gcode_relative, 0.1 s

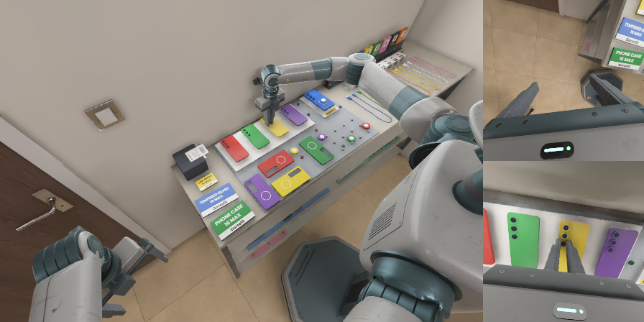R 665 -316 55, 0 0 -100, -34 -94 0, 15. L 542 481 252, 0 0 -100, 0 -100 0, 128. Base. Camera 270 375 866, 38 -43 -82, -81 -59 -6

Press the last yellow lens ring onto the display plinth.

T1 G91 G1 X0.0 Y0.0 Z0.0 A0.0 B0.0 C0.0 S6.6
